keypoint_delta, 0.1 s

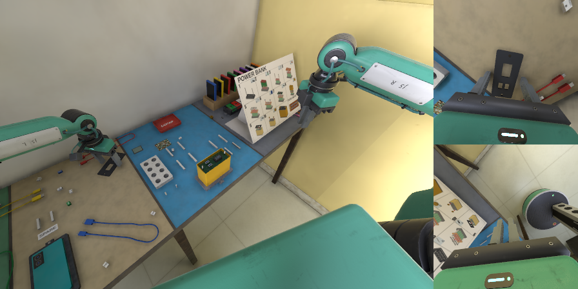R 285 345 425, 0 100 0, 20 0 -98, 11. L -436 543 413, 0 100 0, -98 0 18, 68. Base. Camera 558, 0 73 68, 100 0 0

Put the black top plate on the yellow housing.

R500500500 L500502500501500500501500500 B500500500
